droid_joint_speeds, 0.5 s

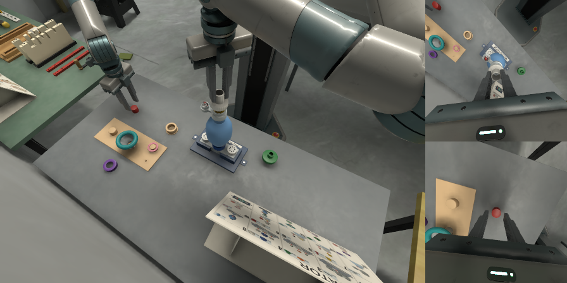R joints 68 63 -103 115 -115 65 -39, 457 -368 52, 0 0 -100, -99 -13 0, 44. L joints 85 25 -82 128 -90 97 156, 432 60 310, 0 0 -100, -80 60 0, 25. Torso joints 761. Base. Camera 767 260 713, -43 -29 -86, -53 85 -2

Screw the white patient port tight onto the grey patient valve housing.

[0.00, 0.00, 0.00, 0.00, 0.00, 0.00, 0.00, 0.66, -0.02, 0.00, -0.01, 0.00, -0.03, -0.01, -0.01, 1.00, 0.000, 0.000, 0.000, 0.000]
